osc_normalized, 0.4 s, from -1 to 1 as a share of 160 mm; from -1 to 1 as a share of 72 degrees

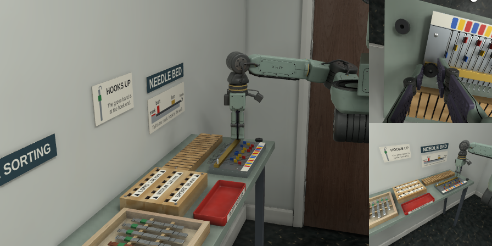R 606 -195 56, 0 0 -100, -21 98 0, 24. Base. Camera 220 1232 523, 37 -89 -28, -93 -37 -3

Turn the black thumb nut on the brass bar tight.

[0.000, 0.000, 0.000, 0.002, 0.000, 0.004, 0.99, 0.000, 0.000, 0.000]
